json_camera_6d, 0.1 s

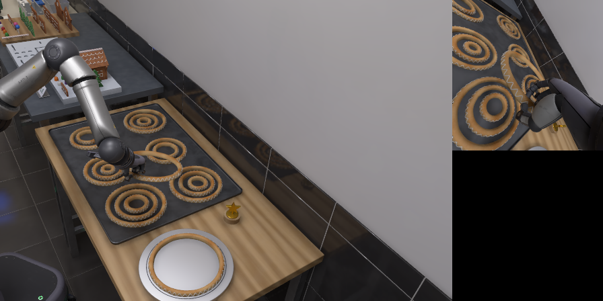R -292 86 1310, -9 79 60, 47 -50 73, 3, tips 16 30 89, 18 53 92, 5 38 53, -9 36 47. Base. Camera 1022, 9 -80 -60
{"arm": {"position": [-0.292, 0.086, 1.310], "rotation": [-0.876, -0.349, 0.332, 0.473, -0.497, 0.727], "gripper": 0.003, "thumb": [0.016, 0.030, 0.089], "index": [0.018, 0.053, 0.092], "middle": [0.005, 0.038, 0.053], "ring": [-0.009, 0.036, 0.047]}, "base": [0.000, 0.000, 0.000]}

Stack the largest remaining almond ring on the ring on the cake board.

{"arm": {"position": [-0.264, 0.120, 1.268], "rotation": [-0.749, -0.443, 0.494, 0.658, -0.409, 0.632], "gripper": 0.000, "thumb": [0.017, 0.040, 0.085], "index": [0.018, 0.038, 0.082], "middle": [0.005, 0.037, 0.053], "ring": [-0.009, 0.037, 0.047]}, "base": [0.000, 0.000, 0.000]}
